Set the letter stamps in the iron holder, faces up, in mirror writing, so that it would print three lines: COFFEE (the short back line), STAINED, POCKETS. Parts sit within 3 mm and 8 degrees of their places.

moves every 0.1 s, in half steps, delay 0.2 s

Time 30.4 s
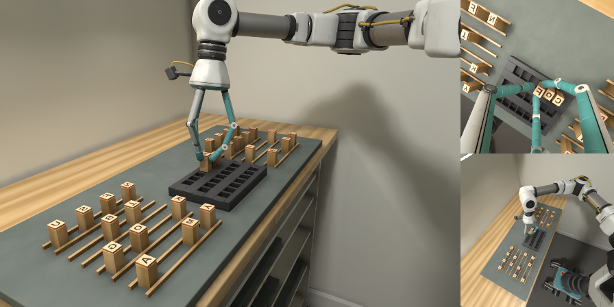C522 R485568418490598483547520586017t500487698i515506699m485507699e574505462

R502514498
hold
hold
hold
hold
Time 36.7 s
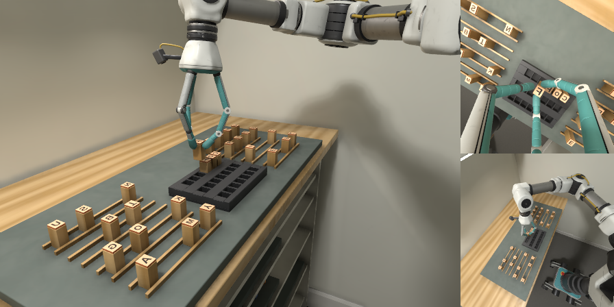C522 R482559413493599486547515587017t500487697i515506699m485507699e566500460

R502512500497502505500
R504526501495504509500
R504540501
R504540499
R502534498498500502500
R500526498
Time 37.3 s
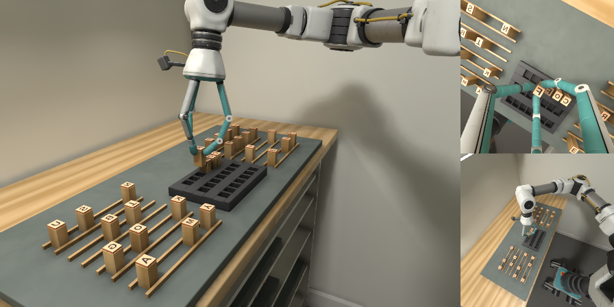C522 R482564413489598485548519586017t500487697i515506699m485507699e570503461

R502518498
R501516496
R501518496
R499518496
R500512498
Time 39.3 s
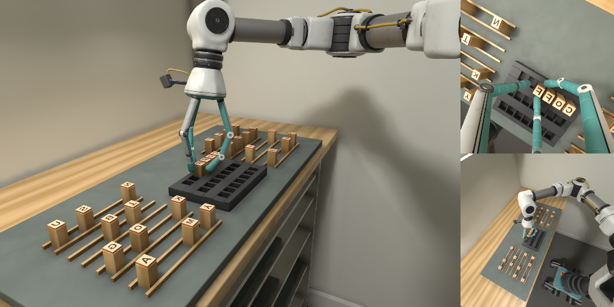C522 R482571413488598484548520586032t500478700i520511700m481511699e571507461

R506458499500504500500
R517454503500514500500
R530458511502532500500
R544472517502560500500
R550482522500586498500
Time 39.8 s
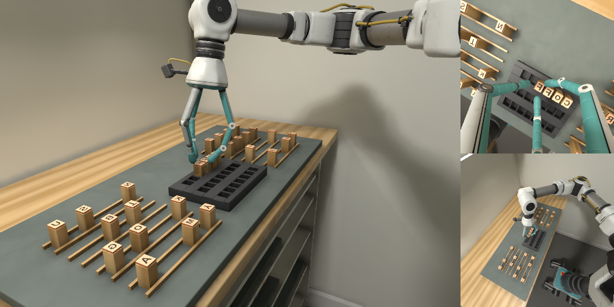C522 R485564415487598486557519580032t500477700i520512700m480511699e574504462

R552490521500606498500e565484511
R554494521500618498500
R554496519500624498500
R554496519500628498500
R550496522498628498500
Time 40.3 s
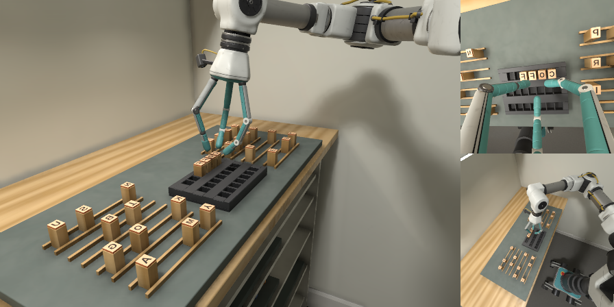C522 R495563420481598497595519524032t500477700i520512700m480511699e586501464

R550498522498628498500
R548498522498628498500e518490501
R550498522498628498500
R549498524498628498500
R549498524498628498500
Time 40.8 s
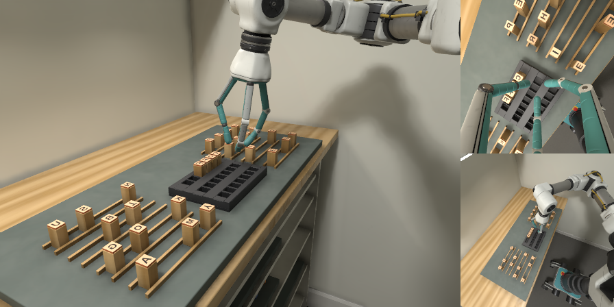C522 R506563426486598512576518437032t500477700i520512700m480511699e590499464

R549498526498628498500
R549498526498626498500
R549500526500622500500e524500500
R549504524500610500500e533500500
R547510524500588500500e540502499
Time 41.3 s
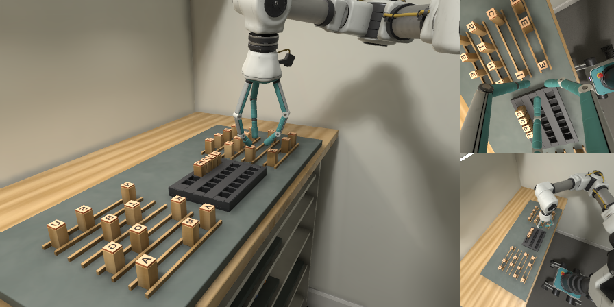C522 R517563433501599516496516401032t500477700i520512700m480511699e593500464

R540514521500564500500e542504499
R527514514500536500500
R515510504
hold
hold
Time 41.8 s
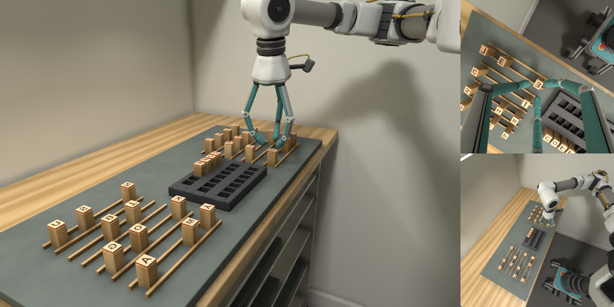C522 R525566437507599514453516413032t500477700i520512700m480511699e599500464

R500498498500500500500
hold
hold
R502512502
R505524505
R505532507
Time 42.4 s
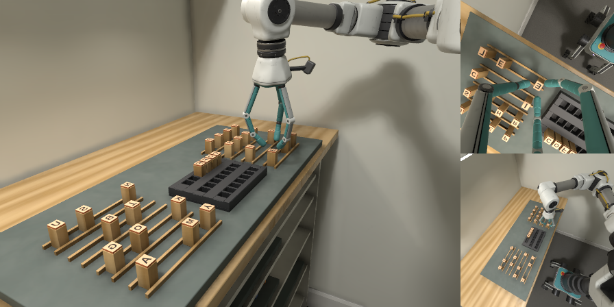C522 R525566437507599514453516413032t500477700i520512700m480511699e599500464

R505528507t500503500i497498500m502499500
R505520503t500509500i493496500m507496500
R502512502t500512500i490494500m510494500
Rt500503499i496498499m504498499
Rt500501498i494497497m506497497
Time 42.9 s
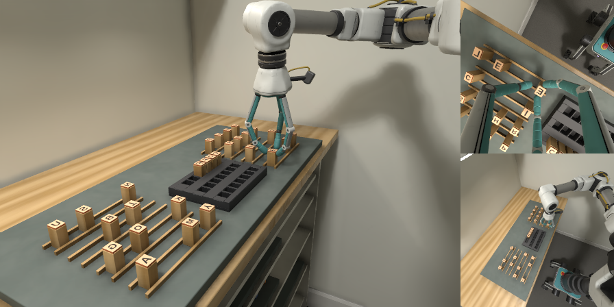C522 R526572439507599514453516413017t500488700i515507700m485507700e601502464

Rt500500498i493498497m506498497
R502498498
Ri494499498
R502494498
R502476498
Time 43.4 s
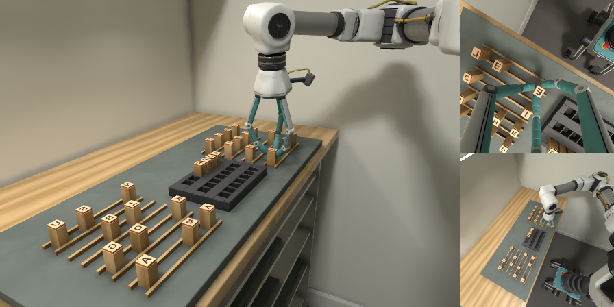C522 R526573439507599514453516413017t500488697i515506699m485506699e602502464

R499456496
R497438494500494500500
R490430490500484500500
R478438479500460500500
R465450472500434500500
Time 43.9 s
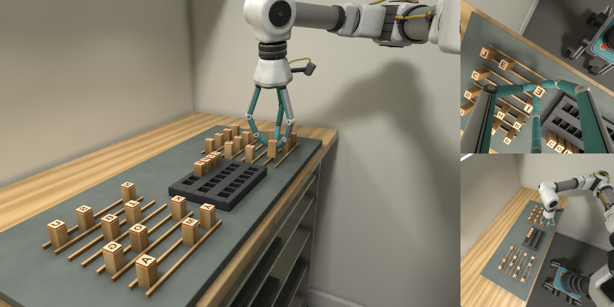C522 R525563438506599514458515411017t500488697i515506699m485506699e601500464

R455468463502406500500
R448480460502386500500e472490501
R446488459502374500500e476492500
R444494457500370500500e480494499
R444496459500368500500
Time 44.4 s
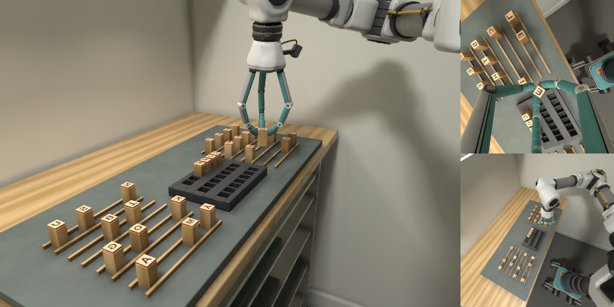C522 R515557432497599516520516403017t500488697i515506699m485506699e593498464

R444498459500368500500
R444498461500368500500
R443498461500368500500
R441498462500368502500
R441498462500368502500e467508498
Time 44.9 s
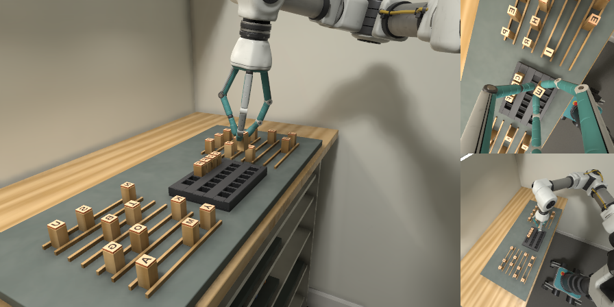C522 R503557423487599506591515461017t500488697i515506699m485506699e587499464

R441496462500368502500e459504495
R439498462500370502500
R438496460500372500500
R438500460500380500500
R440502460500400500500
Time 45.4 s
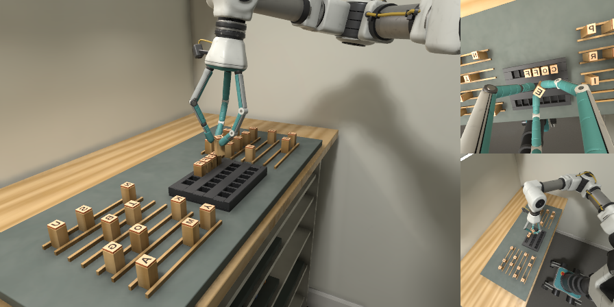C522 R488557414488599491579515559016t500488697i515506699m485506699e575500463

R444504461498426502500
R460504470498454502500
R477502482
hold
hold
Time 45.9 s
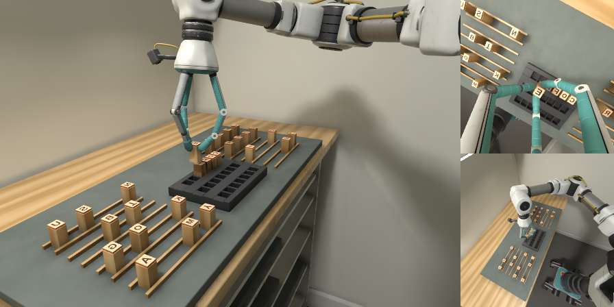C522 R479558408493599486547516587016t500488697i514506699m485506699e562502459

hold
hold
R502512500500500502500
R502528502499498504500
R502540502
R502542500
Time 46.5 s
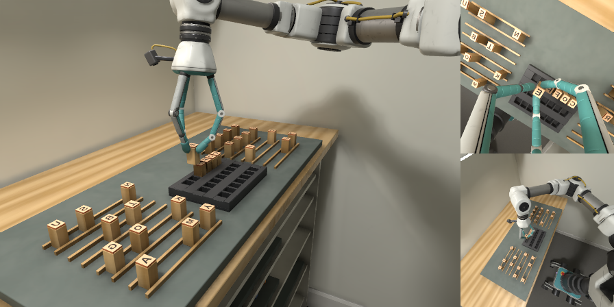C522 R479561408491599486546517587015t500488697i514506698m486506699e563503459

R501534496
R501526496
R501518496
R502516498
R502518498
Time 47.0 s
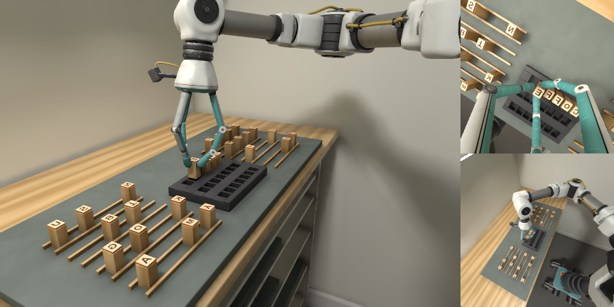C522 R479568408491598485546517587015t500488697i514506698m486506698e564507459

R502518498
R502514498
hold
hold
hold
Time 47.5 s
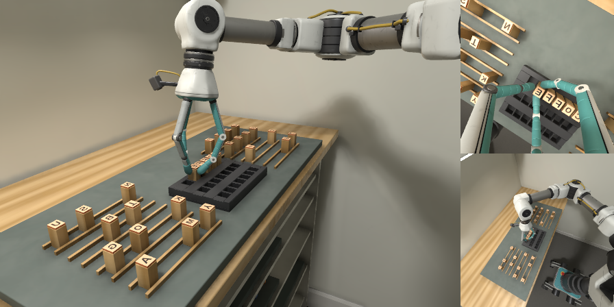C522 R479571408491598485546517587016t500488697i514506698m486506699e564508459

hold
hold
Rt500498501i496500499m504501499
Rt500494501i500503500m500503500
Rt500491502i504505501m497505501
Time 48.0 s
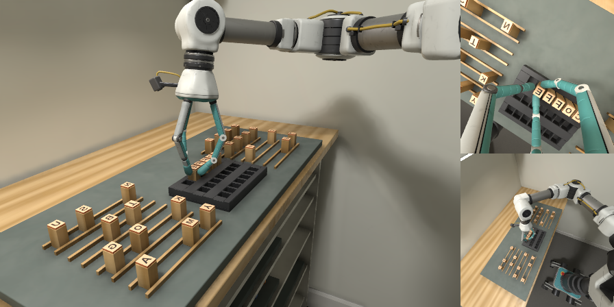C522 R479571408491598485546517587017t500487698i515506699m485506699e564508459

Rt500492501i504505501m496505501
Ri504503501
R499496496t500499500i502501500
R499482496
R502462498
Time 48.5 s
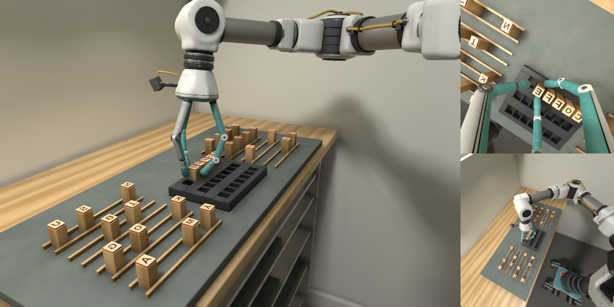C522 R479571408491598485546517587032t500477699i520512700m481511700e564508459

R506450525
R515450560e535474512
R521464598
R524478618
R528492627502502498500
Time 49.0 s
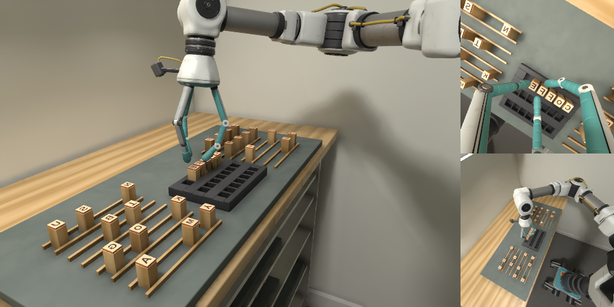C522 R481563419491598485546517587032t500478699i520512699m480511700e569504461

R529496631
R529498631
R529496631
R528498629
R526498627502500498500
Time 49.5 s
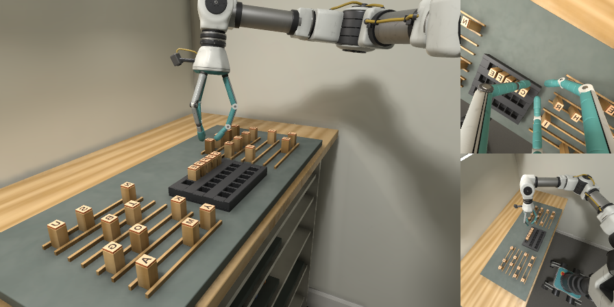C522 R487562447492599485547517587032t500478699i520512699m480512700e581504463

R524506616
R521512598
R516516566
R508512535
hold
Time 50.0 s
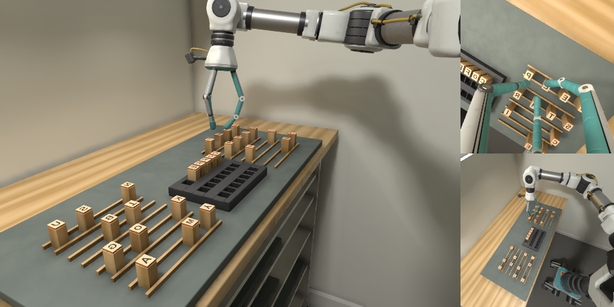C522 R492565469493599485547517587032t500478699i520512699m480512700e584504464

R500500500
hold
hold
R498512490
R495526485502500500500e498502500
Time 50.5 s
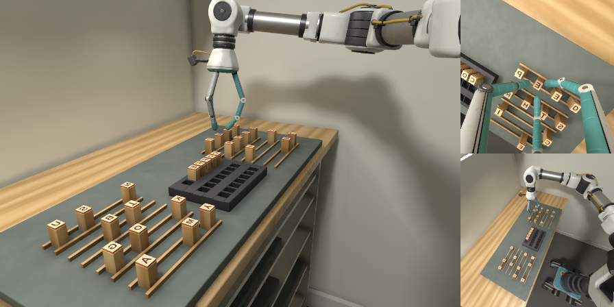C522 R492566470493599486547516587032t500478699i520512699m480512700e584504464

R493534483e496510499
R494528487t500502500i498499500m503498500e496510499
R496520490t500508500i493496500m508495500e498510498
R499512492t500512500i490494500m510494500
Rt500501499i498499499m503498499
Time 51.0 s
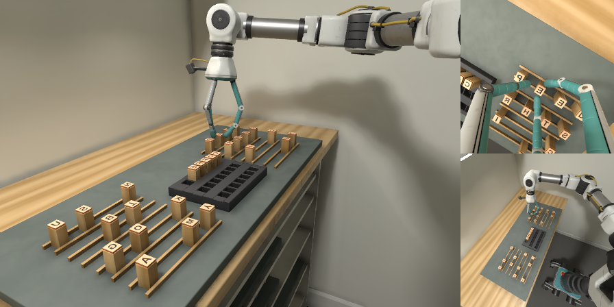C522 R491571468493599487547515587025t500481699i517510699m484509700e584505464

Rt500500498i495498497m506498497
Ri494498497
hold
hold
R501494496
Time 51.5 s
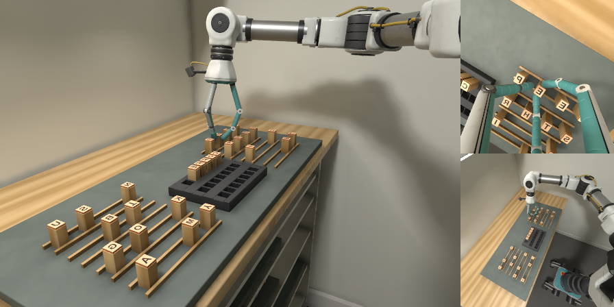C522 R490572467493599487547515587018t500486697i516507699m486506699e584506464

R502478498
R501458496
R498432486
R495420470
R487428437
R482450406
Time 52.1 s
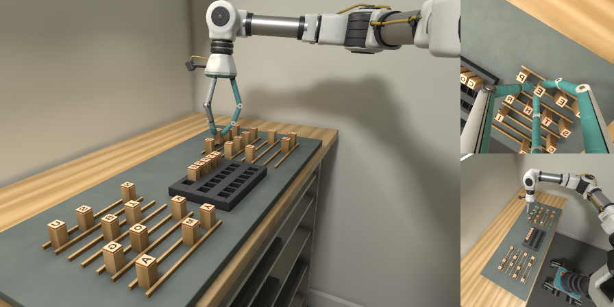C522 R490564466493599487547515587018t500486697i516507699m486506699e583503464

R477472382
R476486372
R473494369e464500494
R473498369e460500493
R473498369
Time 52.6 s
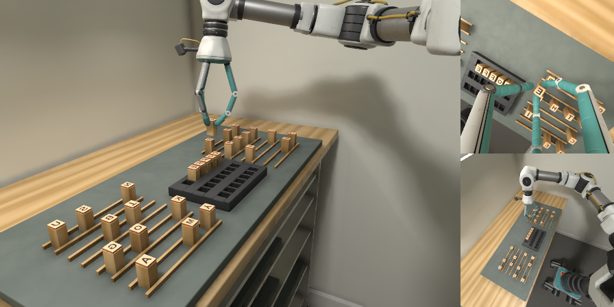C522 R486557446493599487547515587018t500486697i516507699m486506699e577501463

R473498369
R473498367
R473498371
R477500382
R481502402
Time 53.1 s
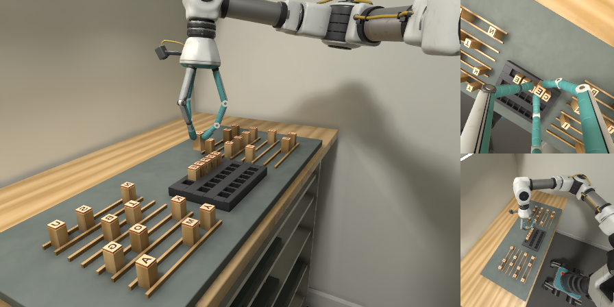C522 R480558419493599487547515587018t500486697i516507699m486506699e565501460

R488504433
R496504464
R500502486
hold
hold
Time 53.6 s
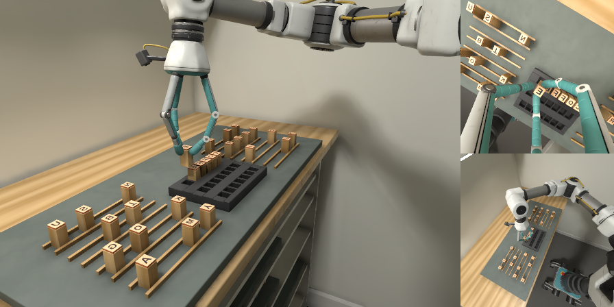C522 R477559403493599487547515587018t500486697i516507699m486506699e557502457

hold
hold
R504512497500496502500
R504526497498494502500
R504538497498494502500
R504540497
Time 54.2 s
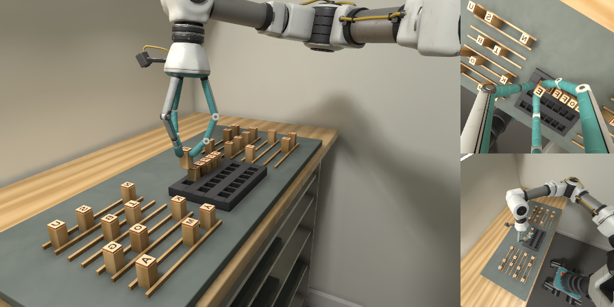C522 R477561403492599486545516588018t500486697i516507699m486506699e558503457

R502534498
R502524498
R502518498e507502503
R502516498
R500518498
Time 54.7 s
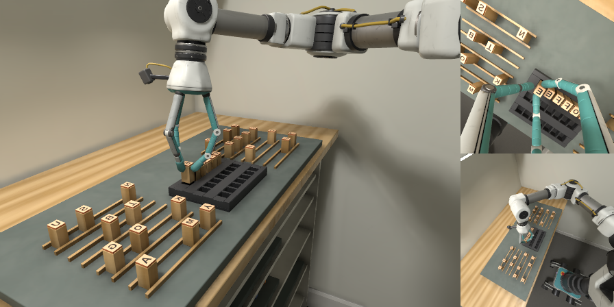C522 R477568403492599486544516588018t500486697i516507699m486506699e559506457

R502518498
R502514498
hold
hold
hold
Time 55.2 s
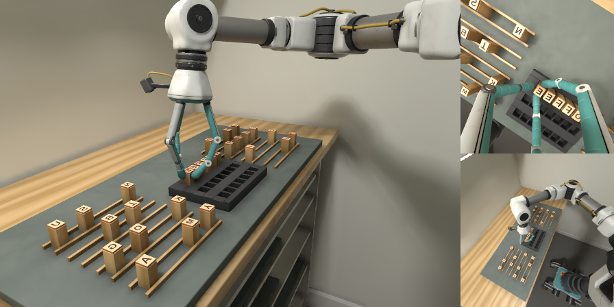C522 R477571403492599486544517588018t500486697i516507699m486506699e559507458

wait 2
Rt500499501i496500499m504500499
Rt500495502i500502500m499503500
Rt500493502i503504501m495505501
Rt500494501
Ri502503500m496503500
R499496496i501501500
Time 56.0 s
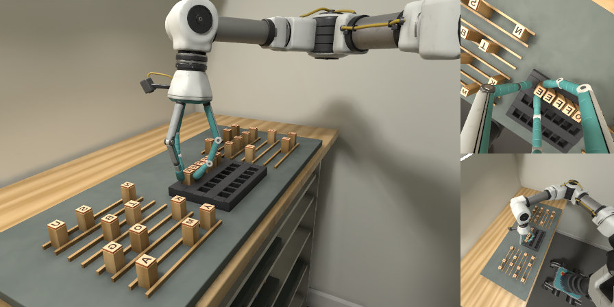C522 R477571403492599486544517588030t500478700i519511700m481511700e559507458

R499480496
R502460500
R515450528
R536452565m501500500
R550468599
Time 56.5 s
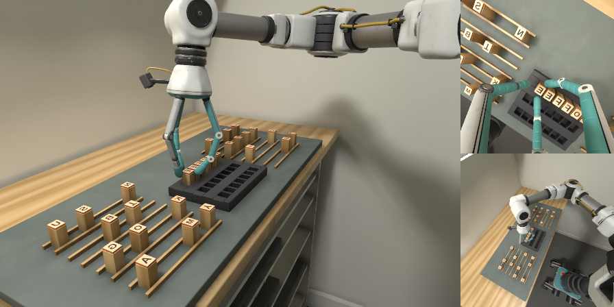C522 R478566405492599486544516588032t500478700i519512699m480512699e560505458

R561482617
R562492623502502500500
R562496625
R562496623
R564498623500502498500
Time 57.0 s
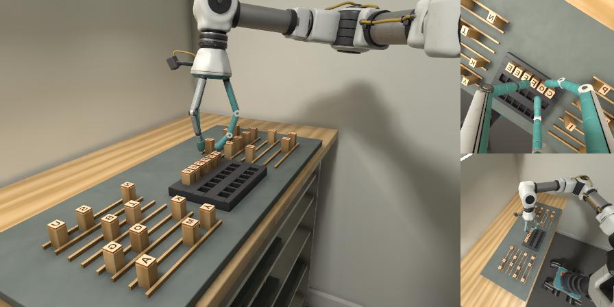C522 R490563431491599486545516588032t500478700i519512699m481512699e579504463

R564498623e584492506
R562498625
R562496625502502500500
R562498625
R562498625
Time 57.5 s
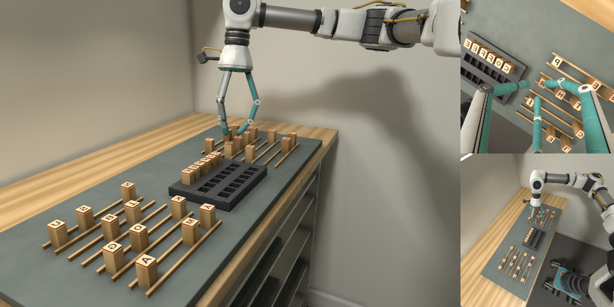C522 R503563457492599485546517587032t500478700i519512699m481512699e596503464

R562498623
R558504612502502498500
R549512595
R533516563
R518512531
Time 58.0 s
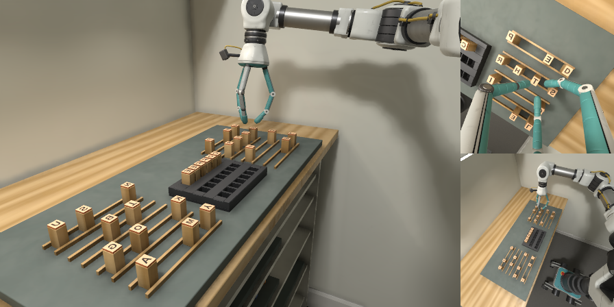C522 R515564482492599486547516587032t500478700i519512699m481512699e605503464

R508506509
hold
hold
hold
R496512490
R494526487
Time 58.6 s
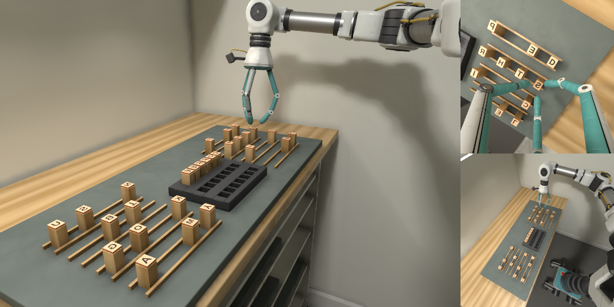C522 R517566485493599486547516587032t500478700i519512699m481512699e606503464

R493532485
R494528487t500503500i498498500m502498500
R496518489t500509500i493496500m506496500
R499512492t500511500i490494500m510494500
R499504494t500503499i496498499m503498499
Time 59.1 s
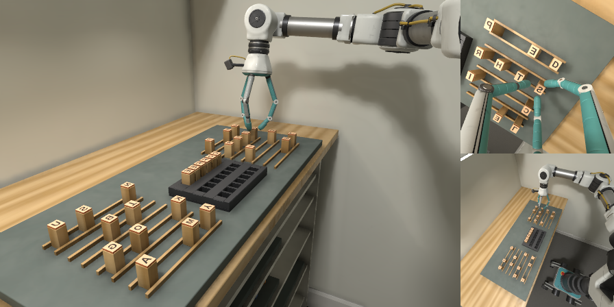C522 R516571483493599486547515587028t500480700i518510699m482511699e605505464

Rt500501498i494498497m506498497
Ri494498497
Rm506498498
hold
R502494498
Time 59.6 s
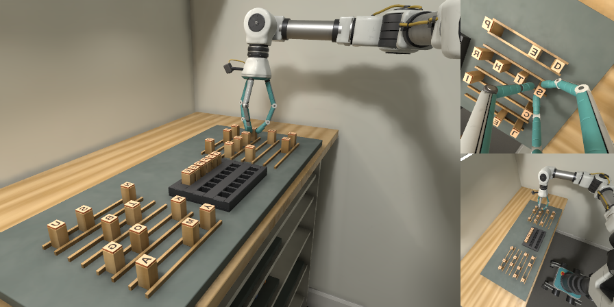C522 R515572482493599486547516587017t500488698i515506699m485507699e605505464

R502476498
R501454496
R497428482e500480500
R492416463e496476501
R483430428
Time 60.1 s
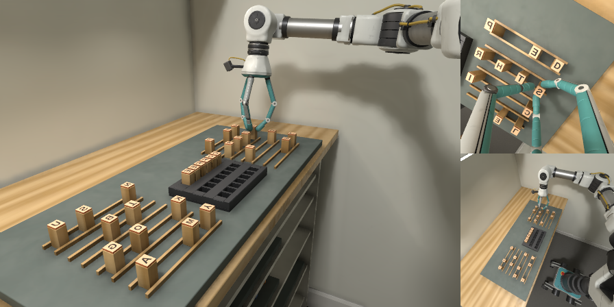C522 R515567482492599486547516587017t500488698i515506699m485507699e605503464

R476452397500500500500
R470478373
R468488363
R468496361
R468498361
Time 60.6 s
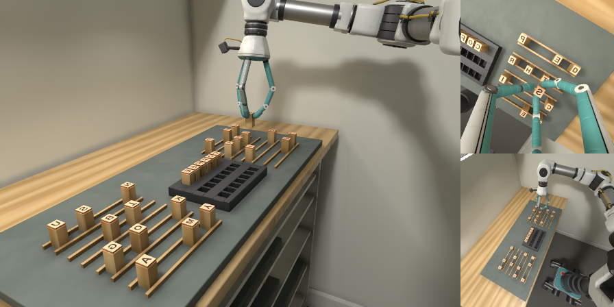C522 R511558465492599487547515587017t500488698i515506699m485507699e603501464

R468498361e462500503
R470498363
R472500375
R478504394
R486506429
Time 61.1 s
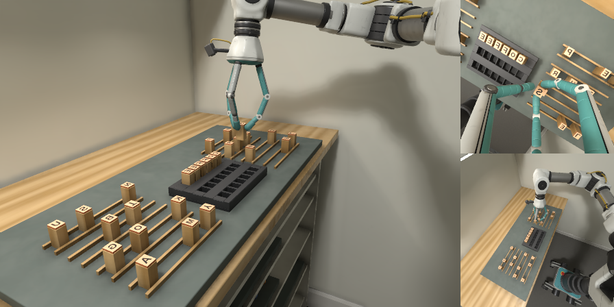C522 R504557436492599487547515587017t500488698i515506699m485507699e593501464

R493504461
hold
hold
hold
hold
